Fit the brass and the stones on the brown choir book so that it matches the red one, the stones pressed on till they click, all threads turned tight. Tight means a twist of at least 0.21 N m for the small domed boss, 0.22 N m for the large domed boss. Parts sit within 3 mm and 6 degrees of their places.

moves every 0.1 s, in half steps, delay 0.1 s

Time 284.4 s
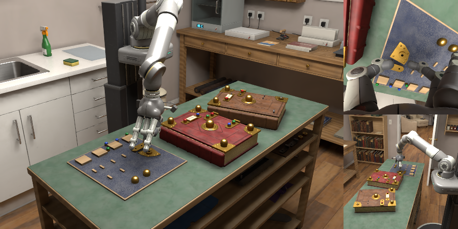C525 R478668561497600494462494408031t500472658i530624657m500526660r470619662e498550650

R494532494496502501500e499518492
R498514501
hold
hold
hold
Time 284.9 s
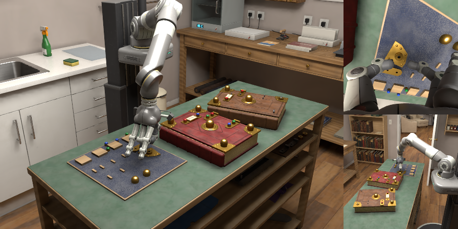C525 R476674559497600493460492409031t500472658i530624657m500526660r470619662e497555647

hold
R500514500502500499500
R500528500501502497500
R500532500
R500526500500500500500
R500518500
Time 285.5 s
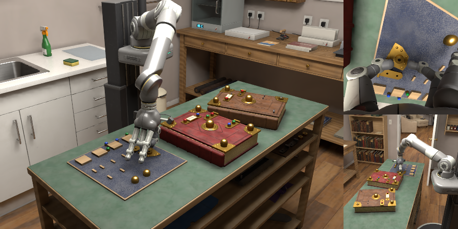C525 R476679559498600494459493409031t500472658i530624657m500526660r470619662e496558646

R499510498
hold
hold
R501500502
hold
Rt500504500m500496500
